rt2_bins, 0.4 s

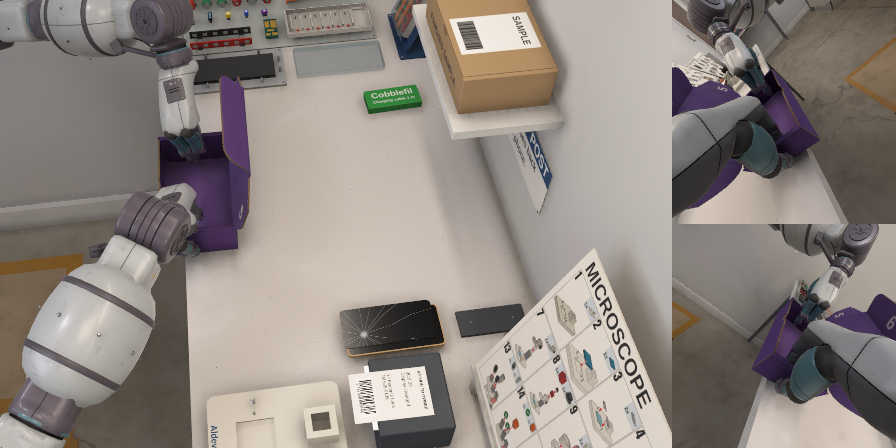R 767 13 32, 18 4 -98, 8 100 5, 0, tips 22 44 153, 24 72 153, 9 56 78. L 782 225 30, 19 3 -98, 0 100 3, 0, tips 23 -44 153, 25 -68 154, 8 -56 78. Base. Camera 893 -789 1132, 9 59 -81, 99 -15 0

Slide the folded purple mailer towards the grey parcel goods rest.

0 128 128 128 128 128 128 255 128 128 128 128 128 128 128 128 128 128 128 128 128 128 128 255 128 128 128 128 128 128 128 128 128 146 120 128
